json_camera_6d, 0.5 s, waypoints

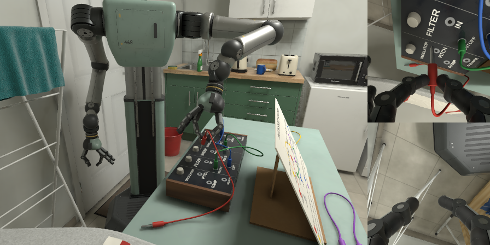R -488 221 1212, -4 97 24, 99 0 17, 25, tips 0 -22 145, 23 102 129, 0 20 147, -23 102 129. L 66 42 744, -25 95 -17, 97 23 -12, 8, tips 0 19 146, 23 -80 144, 0 -6 146, -23 -80 144. Base. Camera 1281, 1 -93 -36
{"right": {"position": [-0.488, 0.221, 1.212], "rotation": [-0.161, -0.242, 0.957, 0.986, 0.002, 0.166], "gripper": 0.025, "thumb": [0.000, -0.022, 0.145], "index": [0.023, 0.102, 0.129], "middle": [0.000, 0.020, 0.147], "ring": [-0.023, 0.102, 0.129]}, "left": {"position": [0.066, 0.042, 0.744], "rotation": [0.073, 0.190, 0.979, 0.966, 0.231, -0.117], "gripper": 0.008, "thumb": [0.000, 0.019, 0.146], "index": [0.023, -0.080, 0.144], "middle": [0.000, -0.006, 0.146], "ring": [-0.023, -0.080, 0.144]}, "base": [0.000, 0.000, 0.000]}

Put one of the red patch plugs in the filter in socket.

{"right": {"position": [-0.488, 0.221, 1.212], "rotation": [-0.160, -0.242, 0.957, 0.986, 0.003, 0.166], "gripper": 0.025, "thumb": [0.000, -0.022, 0.145], "index": [0.023, 0.102, 0.129], "middle": [0.000, 0.021, 0.147], "ring": [-0.023, 0.102, 0.129]}, "left": {"position": [0.084, 0.062, 0.784], "rotation": [0.244, 0.413, 0.877, 0.936, 0.138, -0.325], "gripper": 0.001, "thumb": [0.000, 0.012, 0.144], "index": [0.023, -0.079, 0.144], "middle": [0.000, 0.003, 0.142], "ring": [-0.023, -0.079, 0.144]}, "base": [0.000, 0.000, 0.000]}
